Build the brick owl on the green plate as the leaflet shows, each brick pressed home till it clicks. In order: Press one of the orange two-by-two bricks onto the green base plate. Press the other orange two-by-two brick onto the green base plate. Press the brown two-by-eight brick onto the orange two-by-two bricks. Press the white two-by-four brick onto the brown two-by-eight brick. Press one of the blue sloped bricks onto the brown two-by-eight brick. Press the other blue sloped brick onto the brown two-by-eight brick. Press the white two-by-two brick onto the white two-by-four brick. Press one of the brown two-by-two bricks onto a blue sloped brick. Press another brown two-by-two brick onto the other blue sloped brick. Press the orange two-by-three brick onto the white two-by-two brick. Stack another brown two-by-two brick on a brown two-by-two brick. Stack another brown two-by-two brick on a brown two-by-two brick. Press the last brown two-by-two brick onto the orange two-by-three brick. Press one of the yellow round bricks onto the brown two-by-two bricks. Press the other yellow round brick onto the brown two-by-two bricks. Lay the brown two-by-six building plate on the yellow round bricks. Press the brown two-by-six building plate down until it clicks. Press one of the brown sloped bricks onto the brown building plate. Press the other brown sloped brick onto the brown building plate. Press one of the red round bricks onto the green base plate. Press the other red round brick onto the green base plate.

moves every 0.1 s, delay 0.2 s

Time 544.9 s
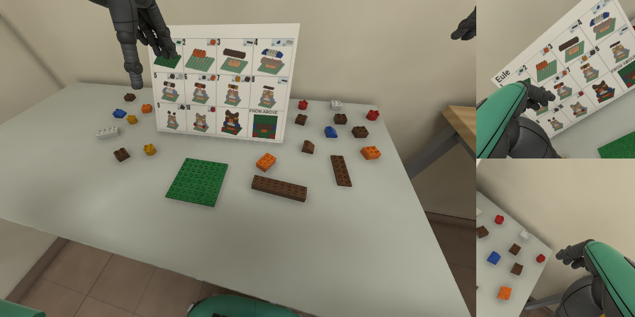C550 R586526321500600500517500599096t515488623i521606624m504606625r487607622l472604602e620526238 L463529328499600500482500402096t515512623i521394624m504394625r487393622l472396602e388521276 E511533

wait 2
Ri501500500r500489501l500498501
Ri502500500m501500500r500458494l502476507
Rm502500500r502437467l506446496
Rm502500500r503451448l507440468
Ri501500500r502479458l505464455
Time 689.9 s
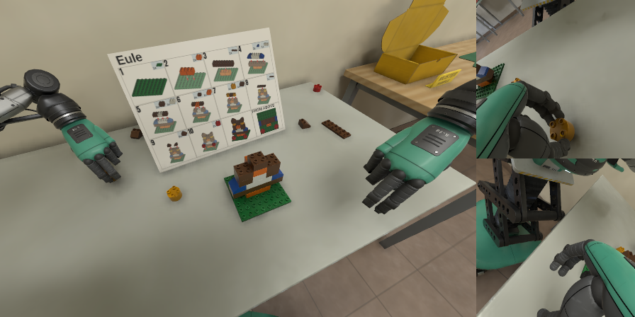C548 R565574292500600500416500446055t515512624i524581625m506582625r490540566l479539560e623525235 L411588320500600500426500567024t515473624i524433626m506434625r490460559l479460554e378541259 E508530

L536467497500502500500
L540466496499502500500t501485496i499508498r499499499l500499499
L543468496499502500500t501484496m500507497
L544470497500502500500i499509498r499499499
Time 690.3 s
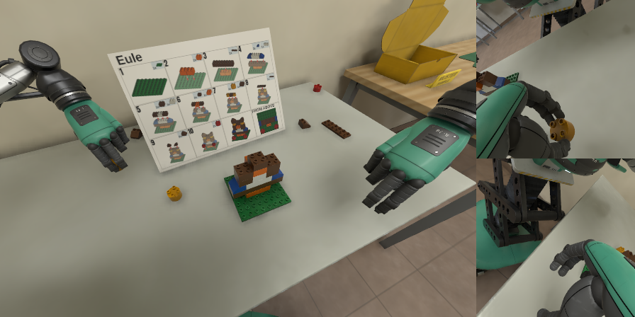C548 R565574292500600500416500446055t515512624i524581625m506582625r490540566l479539560e623525235 L421577319500600500427500569025t515474624i524433625m506434625r491459557l478459552e380539263 E508530

L547472497500503499500t502483495r500498499
L549476496500503499500e519496524
L550482496500503500500
L552487496500503500500
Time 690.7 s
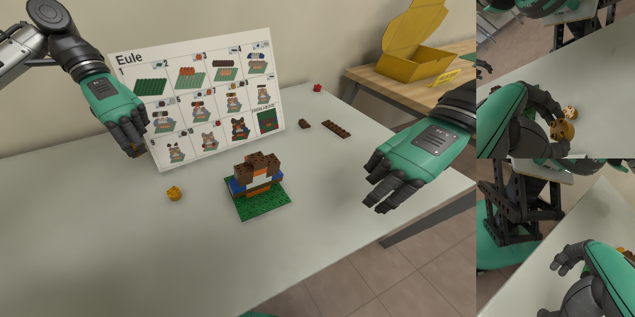C548 R565574292500600500416500446055t515512624i524581625m506582625r490540566l479539560e623525236 L443562318500600500430500572025t515473624i524434625m506434625r490458556l478458551e386539272 E508530

L553492496500503499500
L554495496500503499500
L554498496e531498522
L554499496500502499500e533496521
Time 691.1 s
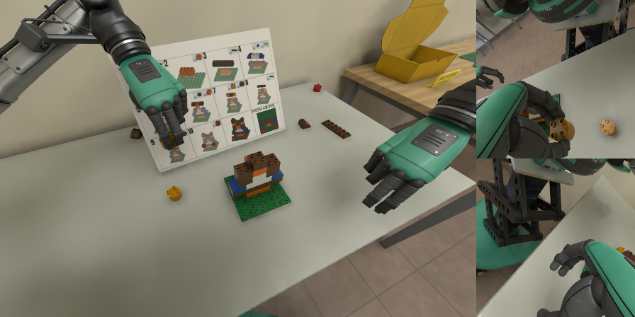C548 R565574292500600500416500446055t515512624i524581625m506582625r490540566l479539560e622525235 L465556316499600500434500575025t515473624i524433626m506434625r490457556l478458551e397538283 E508530

L554499496500503499500e536497520
L553501495500503500500e539498518
L551500496500503500500e539497515
L548500496501503499500e538497512
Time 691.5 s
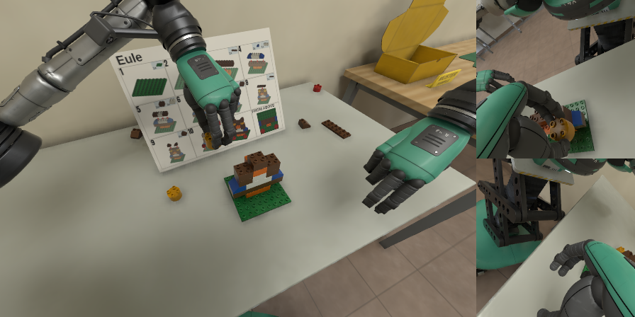C548 R565574292500600500416500446055t515512624i524581625m506582625r490540566l479539560e623525236 L488555314500600499437500577025t515473624i524433626m506434625r490457556l478458551e412537293 E508530

L541502497e533498509
L533503498500501499500e526498506
L522506498500501499500
L512507499
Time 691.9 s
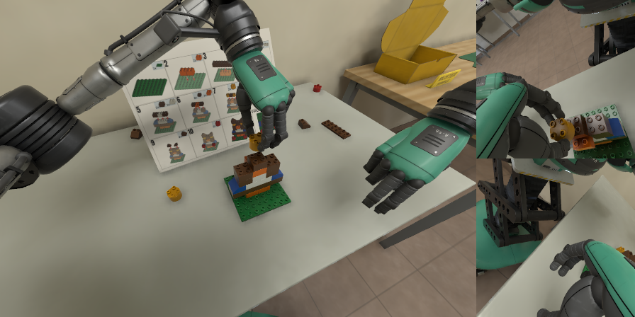C548 R565574292500600500416500446055t515512624i524581625m506582625r490540566l479539560e622525236 L508556313499600500440500580025t515473624i524433626m506434625r490457556l478458551e428536298 E508530

L505505499
hold
hold
hold
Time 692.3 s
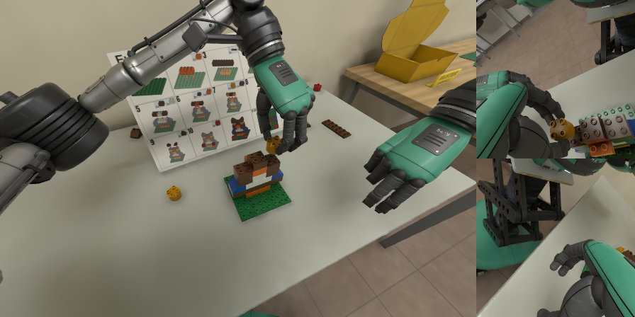C548 R565573292500600500416500446055t515512624i524581625m506582625r490540566l479539560e622524235 L515558312500600500440500580025t515473624i524433626m506434625r490457556l478458551e433536299 E508530

L499501501
L498504502499499499500
L498507501
L499509500499499500500
L499511499
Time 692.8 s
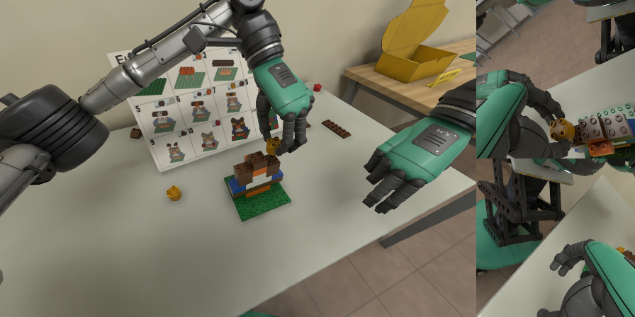C548 R565573292500600500416500446055t515512624i524581625m506582625r490540566l479539560e622524235 L515559313501600499440501580025t515473624i524433626m506434625r490457556l478458551e433537299 E508530

L498511498t502484496i498510497
L498508498
L499505500
L499503501
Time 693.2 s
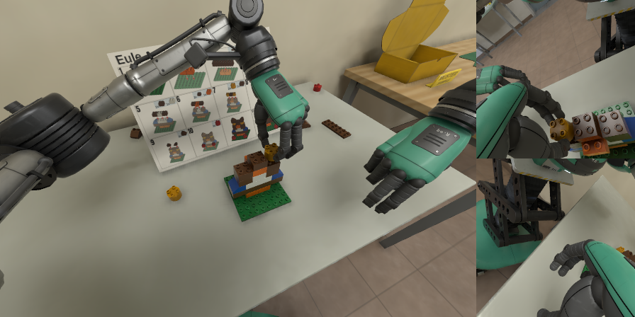C548 R565573292500600500416500446055t515512624i524581625m506582625r490540566l479539560e622524235 L514563312501600498439502579025t515473624i524433626m506434625r490457556l478458551e432539299 E508530

L499503502t502483495
L499507501t502482495m500508497
L500511500
L500511500t503481495i498511497
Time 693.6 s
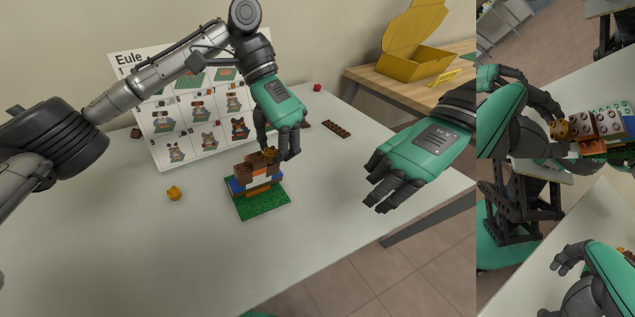C548 R565573292500600500416500446055t515512624i524581625m506582625r490540566l479539560e622525235 L514565313501600498439502579025t515473624i524434625m506434625r490457556l478458551e431540299 E508530

L500508500t503479494
Lt503477493i498512496m500509497
hold
Rt500499500i500501500m500501500 L500507500t502483495i499509497m500507498
L500503500t501494499i500503500m500502500
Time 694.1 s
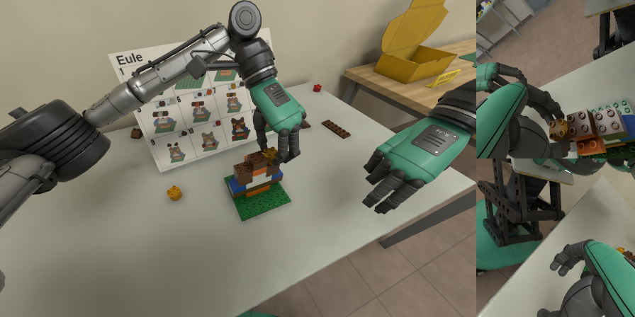C548 R565574292500600500416500446055t515512624i524581625m506582625r490540566l479539560e623525236 L514566313501600499439502579024t515474624i523434625m506435624r490457556l478458551e431541299 E508530

L500500500t500501500i500499500m500499500
L500499501t500501500i500499500m500499500
Rt500500501 L500498500t500501500i499498500m500498500
L499491500t500502500i500498500m500498500
R499499499 L497482500t500505500i500494500m500494500r500501501l500501501e501489501
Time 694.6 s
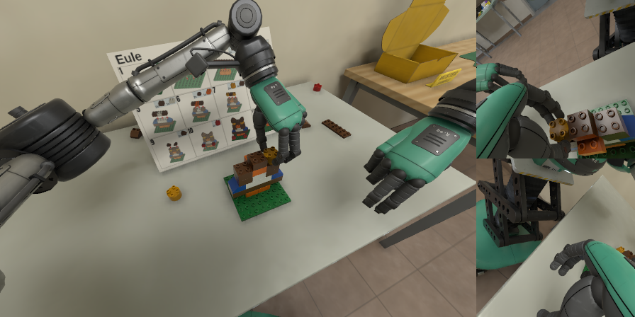C548 R565573292500600500416500446056t515511624i524582625m506582625r490540566l479539560e622524235 L514566312501600498439502579028t515476624i524433625m506433625r490457556l478458551e431541298 E508530

R493498498500502500500 L488476504t500511500i500489500m500488500r500501502e494486500
R484497497500505500500 L476475508t500511500i500488500m500488500r500502506l501502505e487488498
R473498495500508500500 L461483514500499500500r500501504l501501503e477494495
R463498494500511500500 L451491517m500496500r500501507l501501506e469497492
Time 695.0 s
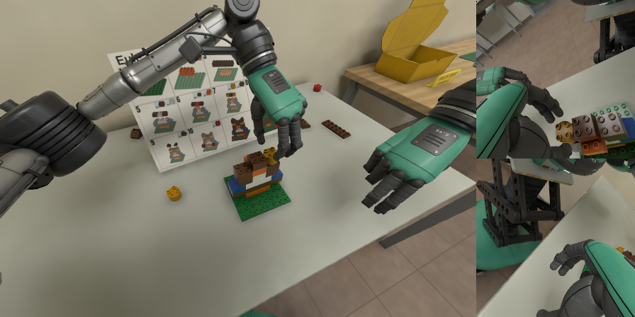C548 R563573291500600500415500447056t515511625i524582625m506582625r490540566l479539560e622524235 L512560313501600499439502580040t515481624i524426625m506426625r490458557l478459552e430537299 E508530

R454499492500514500500 L445497516500498500500r500501505
R449499492500516501500 L444498515r500501503l500501504
R446499493501517501500e493491514 L444499512501499501500r500500502
R445499494501517501500e490488519 L444500509500499501500r500500501
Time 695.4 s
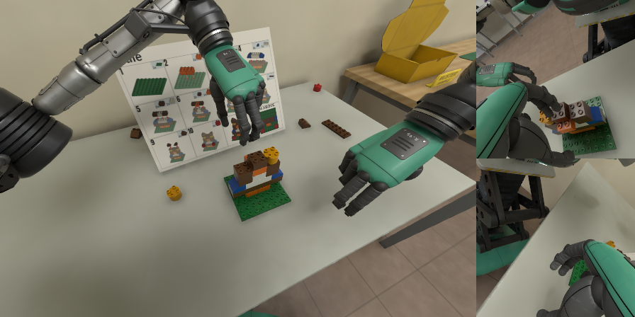C548 R549572289501600500408501461056t515511625i524582625m506582625r490540566l479539560e622523237 L493555320501600499438502578056t515489624i524418625m506418625r490460564l479460558e418536295 E508530

R444499497500517501500e486486525 L443500505500498501500e466494480
R444500499500518501500e481485529 L443501502e465491477
R444500502501518501500e476480531 L443500497501499500500e466493475
R445502504500518501500e469477534 L443503493500499501500e468500473
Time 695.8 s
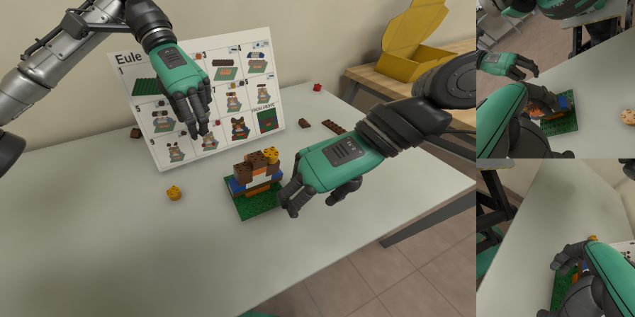C548 R526572286501600500401501485056t515511625i524582625m506582625r490540566l479539560e617519246 L469555324501600499436501577056t515489624i524418625m506418625r490460566l478461560e404536288 E508530

R445501509500518501500e462473534 L444502490500498501500e470500471
R446502512501517501500e455470532 L445503487e471499468
R446504514501517501500e449470528 L447503484500499500500e473495466
R447506516501518501500e444471524 L450503483500499501500e476489466
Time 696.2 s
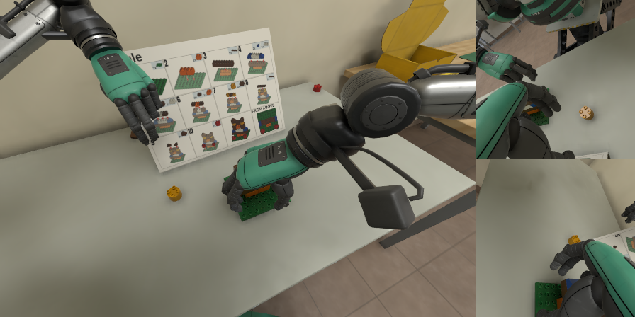C548 R502573288501600499401501511056t515511625i524582625m506582625r490540566l479539560e604509260 L444556322501600500434500575056t515489624i524418625m506418625r490460566l478461560e390534276 E508530

R448508519501518501500e440475520 L458503485500499501500e482487471
R450509521501517501500e439481516 L466503487500499500500e486489475
R452510522501516501500e441489513 L475503490e491492481
R456510522501515501500e446497510 L483503493e495495487
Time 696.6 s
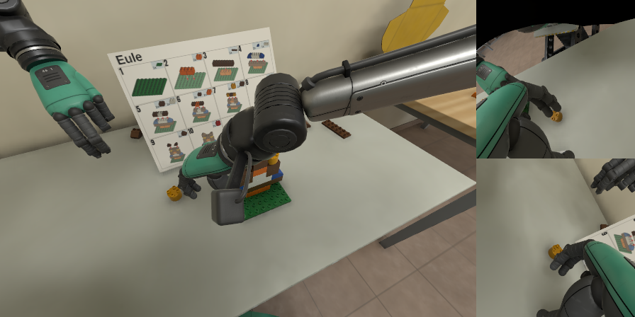C548 R483575294501600499406501533056t515511625i524582625m506582625r490540566l479539560e580497271 L425557316500600500433500574056t515489624i524418625m506418625r490460566l478461560e380530262 E508530

R462509520501513501500 L492502497
R470509516501511500500e466510508
R479507512501508500500e479513508
R488507508e488511506
